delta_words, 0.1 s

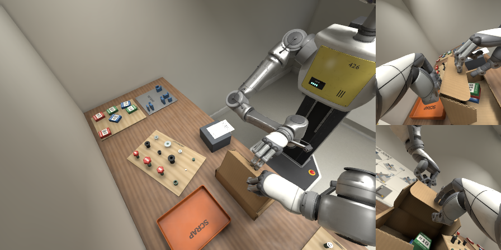R 205 588 302, -66 59 -47, -48 -81 -34, 29, tips 15 28 134, 26 74 135, 7 73 135, -11 44 71. L 171 561 217, -32 90 30, 74 43 -51, 0, tips 22 -48 87, 19 -49 134, 7 -47 81, -11 -44 72. Base. Camera 748, -6 75 65, 100 8 0

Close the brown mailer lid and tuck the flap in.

R right 13 down 17 away 9 tipaway 1 tipright 1 open 1t500500500i500500500m500501500r500500499 L right 13 down 14 away 11 ccw 3 tipleft 1t500499500i499498501m499500500r500500500 B500500500
